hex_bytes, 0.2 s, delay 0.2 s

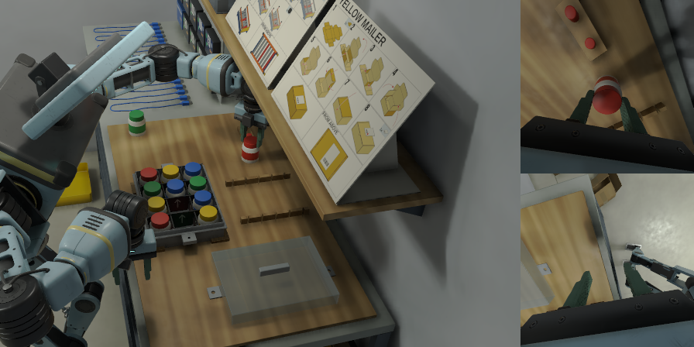R -213 1078 953, 0 100 1, -96 0 -29, 57. L 59 1122 1586, 1 100 0, 88 -1 -47, 47. Base. Camera 1208, 5 62 78, 100 -8 0

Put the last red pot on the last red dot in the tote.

8008008008008008007AA7637F16EE800800800AAA800800800
